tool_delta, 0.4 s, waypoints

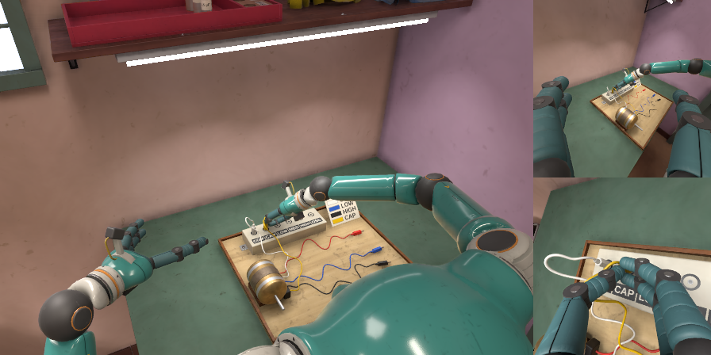R 6 856 995, -63 73 26, 68 37 63, 0, tips 0 -5 145, 12 5 146, -12 4 146. L -192 538 581, 43 16 89, 90 -14 -41, 126, tips 0 75 145, 12 -74 147, -12 -74 147. Base. Camera 951, 0 57 82, 100 0 0

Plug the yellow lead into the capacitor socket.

R501499497500500500517t500487501i500511500m500511501 L499499501500500500500 B500500500
